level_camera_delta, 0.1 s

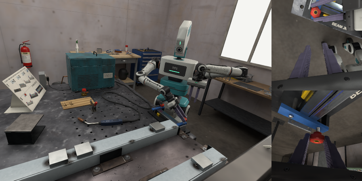R 433 618 995, 63 69 -36, 49 1 87, 37. L 491 489 1069, 1 100 -1, -86 1 52, 31. Base. Camera 719, 4 39 92, 100 -10 0

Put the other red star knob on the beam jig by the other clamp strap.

R499506501500500500481 L500500500
